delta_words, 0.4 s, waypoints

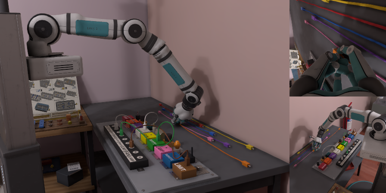R 161 425 1402, -25 72 65, -34 57 -75, 16, tips 0 11 131, 11 -5 145, -13 -19 85, -8 11 146, 14 8 111. Base. Camera 445, -1 19 98, 100 4 0

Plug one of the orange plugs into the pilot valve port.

R left 58 up 111 near 3 tipnear 16 ccw 4 tipright 19 close 3t500507493i492506495m501502507r508493494l505499491 B500500500
